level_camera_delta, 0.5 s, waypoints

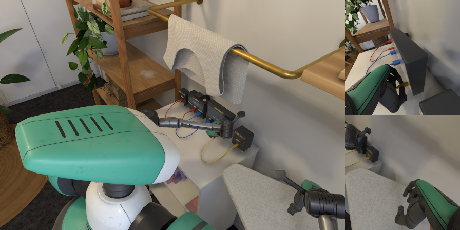R 356 665 360, -11 99 10, 67 0 74, 15, tips 17 25 106, 17 68 108, 7 43 74, -10 40 66, -21 39 59. L 225 832 815, 34 91 23, 58 -1 -82, 0, tips 16 -39 106, 18 -58 108, 6 -45 63, -10 -43 56, -22 -42 51. Base. Camera 868, -1 65 76, 100 2 0

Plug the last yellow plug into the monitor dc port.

R501501500500500500499t500500500i499500500m500500499r500500500l501500500 L497500499500500500500t504481485i505522484m500500499r500499500l500500500 B500500500
